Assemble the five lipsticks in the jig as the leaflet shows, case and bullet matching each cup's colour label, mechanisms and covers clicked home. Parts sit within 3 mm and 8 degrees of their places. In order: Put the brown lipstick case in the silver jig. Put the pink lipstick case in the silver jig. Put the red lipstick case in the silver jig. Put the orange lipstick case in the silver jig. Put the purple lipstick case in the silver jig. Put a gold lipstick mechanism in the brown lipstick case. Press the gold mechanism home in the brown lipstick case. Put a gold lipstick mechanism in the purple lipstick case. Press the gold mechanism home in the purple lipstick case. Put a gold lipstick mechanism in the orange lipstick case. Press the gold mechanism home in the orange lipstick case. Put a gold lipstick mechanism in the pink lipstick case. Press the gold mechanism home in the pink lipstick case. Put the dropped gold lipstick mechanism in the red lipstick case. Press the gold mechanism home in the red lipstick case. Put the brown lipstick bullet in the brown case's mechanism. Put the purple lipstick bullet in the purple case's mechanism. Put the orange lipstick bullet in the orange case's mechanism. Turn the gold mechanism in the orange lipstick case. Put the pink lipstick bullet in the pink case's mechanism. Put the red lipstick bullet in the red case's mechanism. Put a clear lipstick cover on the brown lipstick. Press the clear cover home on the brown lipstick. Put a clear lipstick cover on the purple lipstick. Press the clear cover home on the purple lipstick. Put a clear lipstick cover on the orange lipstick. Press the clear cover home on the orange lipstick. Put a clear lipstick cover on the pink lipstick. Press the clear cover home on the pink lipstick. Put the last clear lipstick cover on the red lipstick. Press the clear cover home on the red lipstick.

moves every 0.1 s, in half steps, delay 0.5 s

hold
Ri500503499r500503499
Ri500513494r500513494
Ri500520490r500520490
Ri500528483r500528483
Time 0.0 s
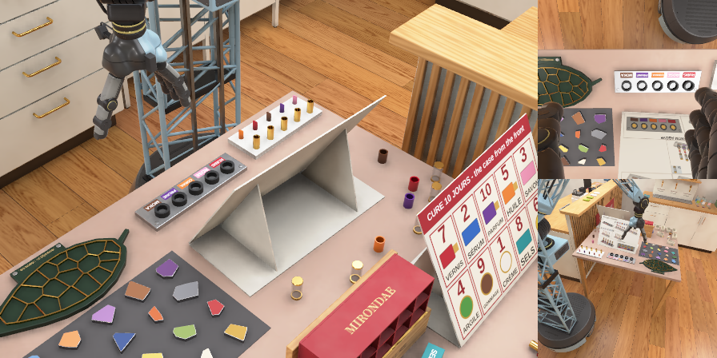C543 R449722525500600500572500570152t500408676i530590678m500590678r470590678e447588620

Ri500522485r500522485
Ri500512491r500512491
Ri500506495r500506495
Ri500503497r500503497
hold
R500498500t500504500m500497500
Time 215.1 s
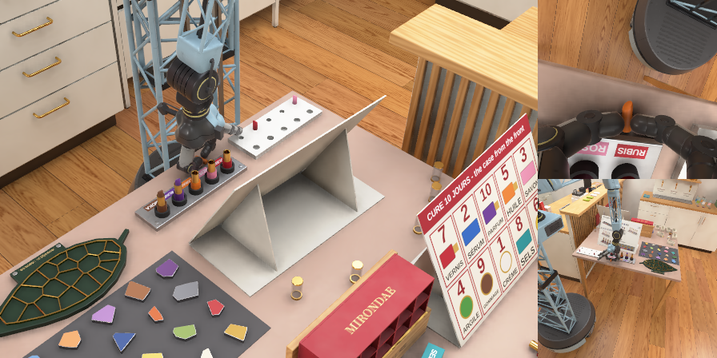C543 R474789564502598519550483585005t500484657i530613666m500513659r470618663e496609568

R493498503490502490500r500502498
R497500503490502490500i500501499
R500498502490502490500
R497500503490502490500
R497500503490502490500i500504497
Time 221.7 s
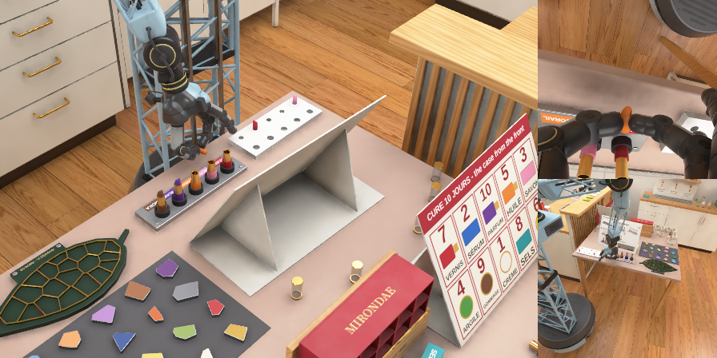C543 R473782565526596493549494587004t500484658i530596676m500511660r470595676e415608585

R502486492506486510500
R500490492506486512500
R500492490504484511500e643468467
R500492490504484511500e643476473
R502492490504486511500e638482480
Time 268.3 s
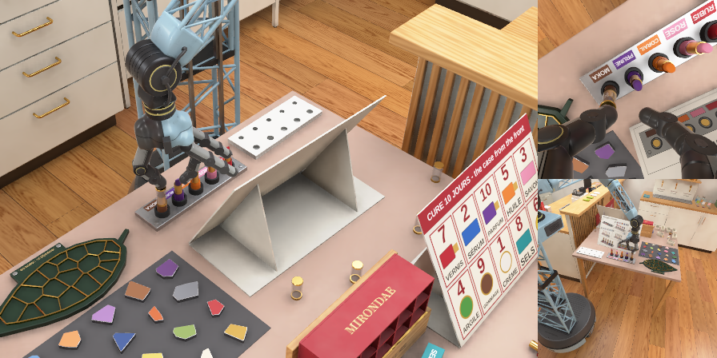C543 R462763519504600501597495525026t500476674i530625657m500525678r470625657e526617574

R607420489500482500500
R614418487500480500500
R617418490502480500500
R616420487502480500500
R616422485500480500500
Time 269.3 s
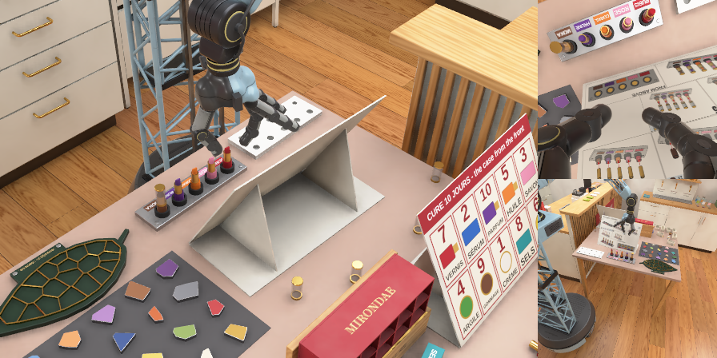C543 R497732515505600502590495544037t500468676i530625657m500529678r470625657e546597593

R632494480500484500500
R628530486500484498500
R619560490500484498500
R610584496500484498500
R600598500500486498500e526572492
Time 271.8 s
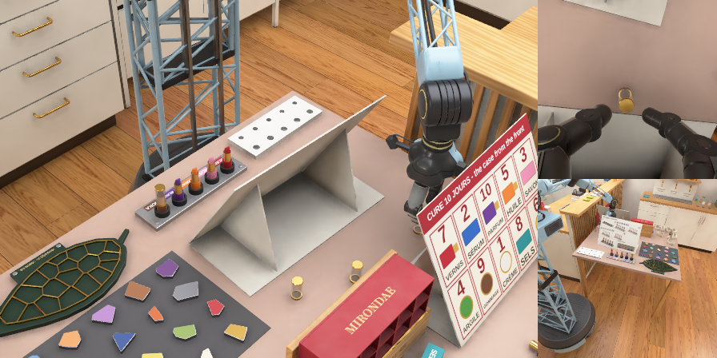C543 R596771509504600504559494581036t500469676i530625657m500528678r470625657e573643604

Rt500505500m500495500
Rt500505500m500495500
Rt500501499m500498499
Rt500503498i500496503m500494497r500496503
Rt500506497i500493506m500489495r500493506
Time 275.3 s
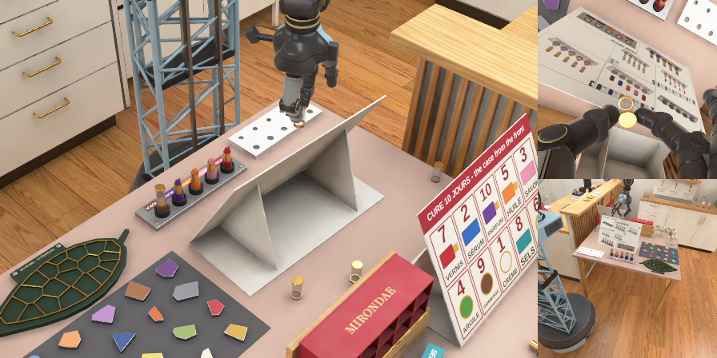C543 R524709511503600506535494593017t500478675i530598675m500519677r470595676e551584605

R391580527500484502500
R393576527500482500500
R393572527500482500500
R402568525500484500500
R428558521500490502500
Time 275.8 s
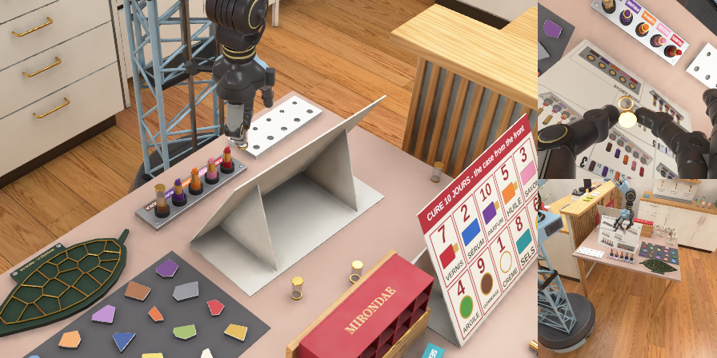C543 R497730518502600506520494598017t500478675i530598675m500519677r470595676e539588593

R456546513500494502500
R483526504
hold
R500498500498500500500
hold
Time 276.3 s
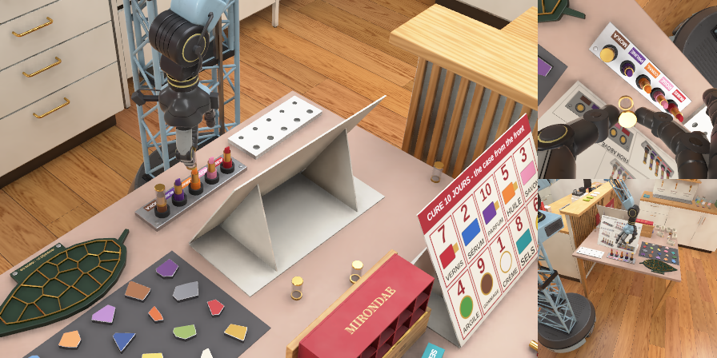C543 R470749525501600507505493600017t500478675i530598675m500519677r470595676e523596580

hold
R500506502
R498512502e489504493
R498518502
R498518500
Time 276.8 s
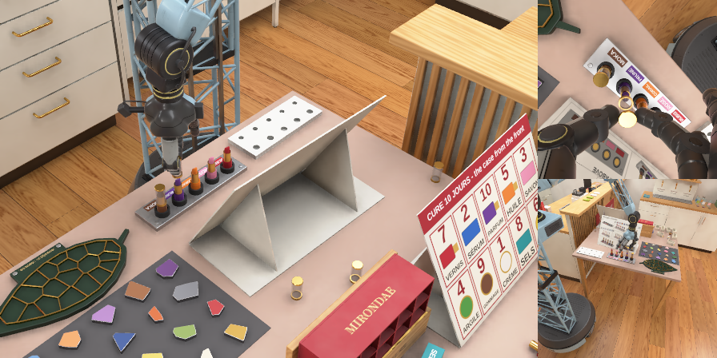C543 R464756526500600506502494600017t500478675i530598675m500519677r470595676e518600577

R502522500
R502522500
R500522500
R500520500
R500522500
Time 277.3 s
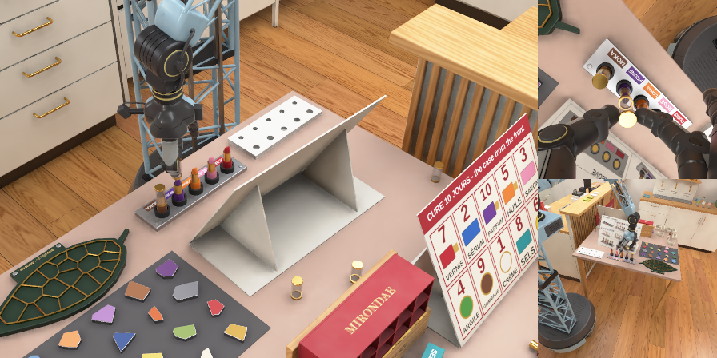C543 R464758527500600506502494600017t500478675i530598675m500519677r470595676e517600576

R500524500
R500522500
R500518500
R500510500
hold
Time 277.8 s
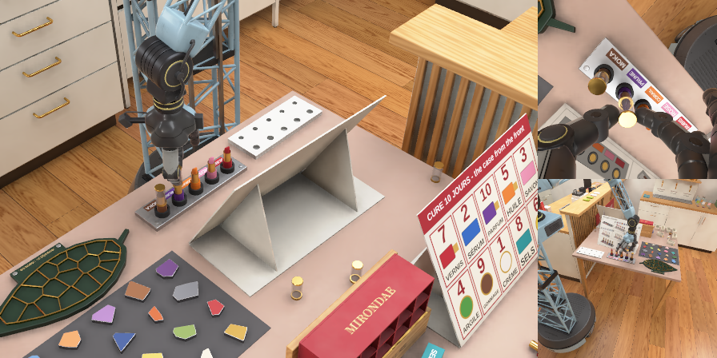C543 R464763527500600506502494600017t500478675i530598675m500519677r470595676e516604574

hold
R500498500t500503499m500495498
R500498500500498500500t500501500m500499500
R500498500t500499500m500501500
hold
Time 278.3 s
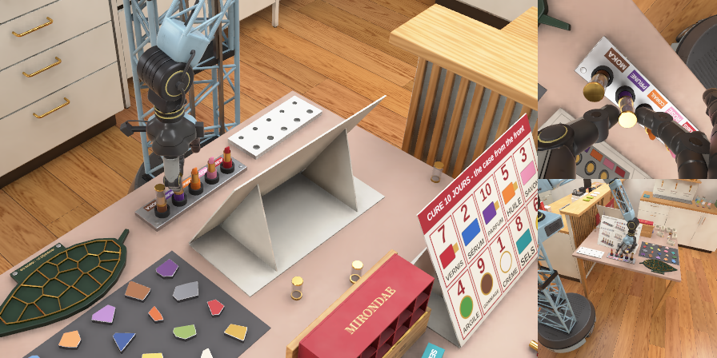C543 R464768527500600506502494600017t500478675i530598675m500519677r470595676e515608573

Rm500499500
Ri500502499m500499500r500502499
R500498500t500497500m500503500
Rt500496500
hold
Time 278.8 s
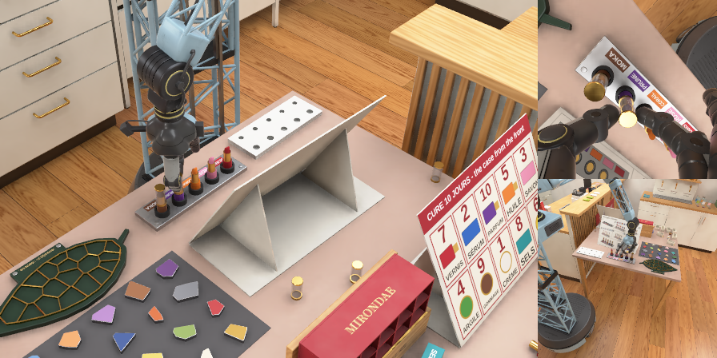C543 R464768527500600506501494600020t500477675i530598675m500521678r470595676e515608573

Rt500498500i500511493m500502500r500512494
R500498502i500515490r500519489
R500484502i500519487
R500468502i500514490r500514491
R502462511i500510492r500510493
R501468521r500508494
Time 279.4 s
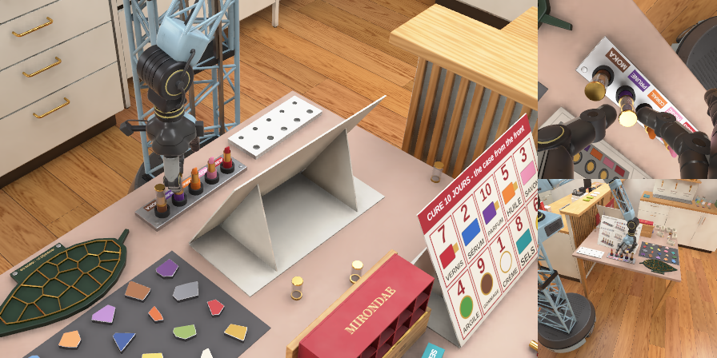C543 R464768527500600506501494600026t500474675i530600674m500523678r470597675e515608573

R502478529i500503497
R500492535i500502498r500502498
R503506525
R501516513r500501499
R501520504
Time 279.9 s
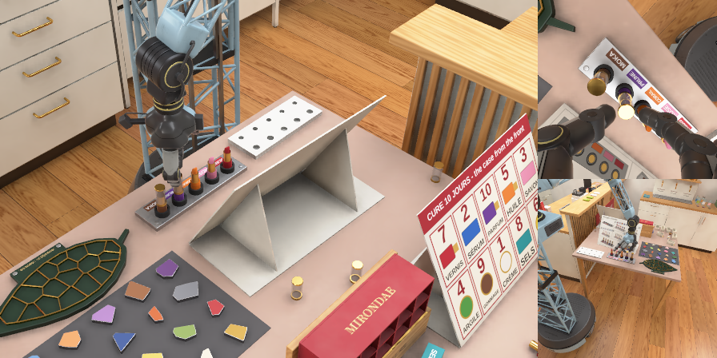C543 R464763527500600506501494600028t500473676i530621660m500524678r470620661e516604575

R500518502
R500514502
Rt500497502
hold
Rt500495503
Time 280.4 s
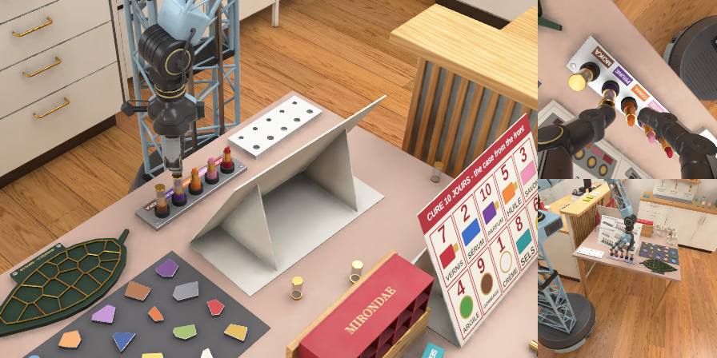C543 R464761534500600506501494600028t500473676i530624657m500524678r470624658e516600576

R501508504t500492503m500503500
R502494502t500489503m500505500
R504476499t500488503m500504500
R520458486502504498500t500491502
R539442472502506498500t500499499
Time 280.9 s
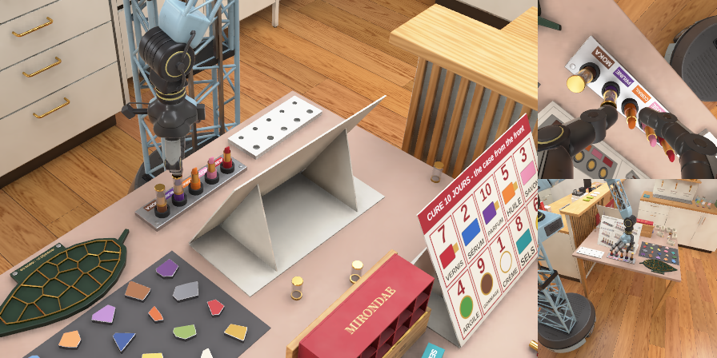C543 R464763533500600505501495600025t500476674i530624657m500524678r470625657e516600576

R565432457502510498500t500503499
R582424445500512498500
R590418438500514498500t500503499
R590416438500514498500e544476534
R589416440501514496500e536476533
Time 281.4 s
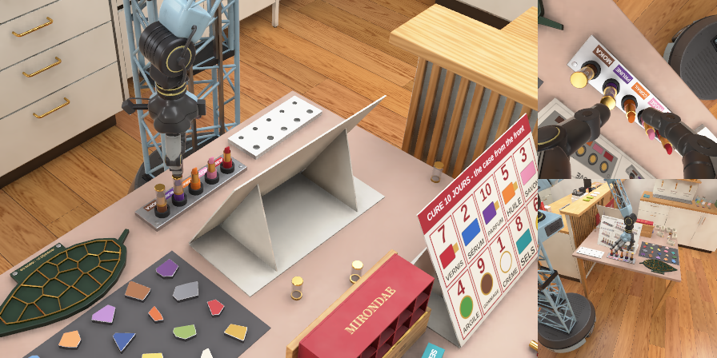C543 R466758533501600506502494600040t500465677i530624657m500529678r470625657e518597578

R589416440499514496500
R589416440499512496500
R592418439498512498500
R595428435499514496500
R598440430499514496500
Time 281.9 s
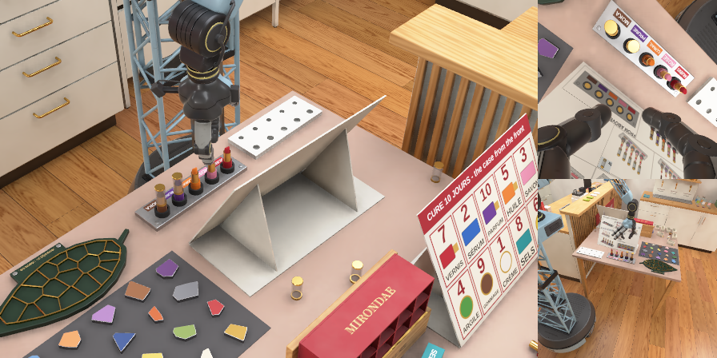C543 R485739519503600506513494599037t500468676i530624657m500529678r470625657e531591587

R603462425499514496500
R606484419499514496500
R608514420499514496500
R606536421497510495500
R598564430497506495500
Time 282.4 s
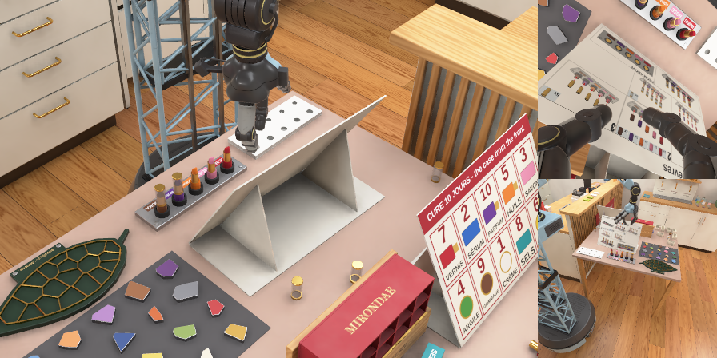C543 R509718503506600505525494597036t500469676i530624657m500529678r470625657e539588593

R587584440497500495500
R573606457497492495500
R560620472495486493500e487596466
R544630487495482493500e486592472
R532634495495482495500e487592477
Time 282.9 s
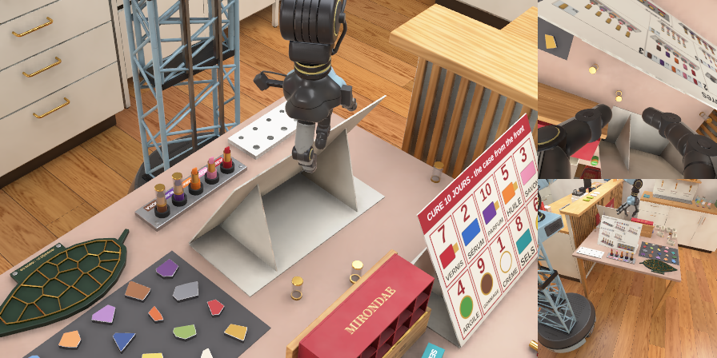C543 R536715484509600504536493593036t500469676i530624657m500529678r470625657e544603588

R520636500497484495500
R514628503497486495500
R503602503
R500572500498496498500
R498538500
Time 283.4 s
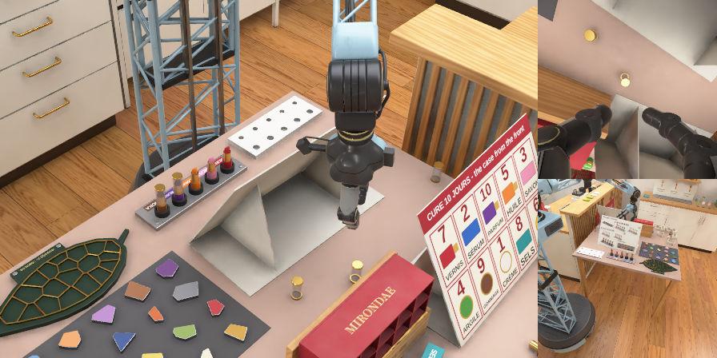C543 R554741474511599504529493595036t500469676i530624657m500529678r470625657e542630579

hold
hold
hold
R502512500
R502524500t500503499i500498502m500495499r500498501
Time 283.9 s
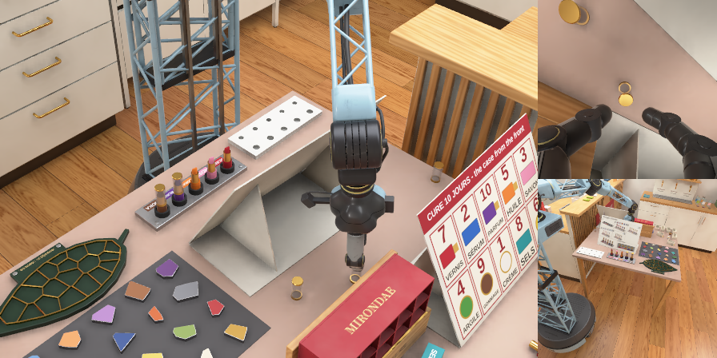C543 R557769474513599504519493598036t500469676i530624657m500529678r470625657e538651576

R502534502t500501500i500501500m500499500r500500499
R500532500498500500500t500504500m500496500r500501499
R500526500t500507500m500494500
R500518500t500510500m500491500
Rt500502499i500499501m500497499r500499501
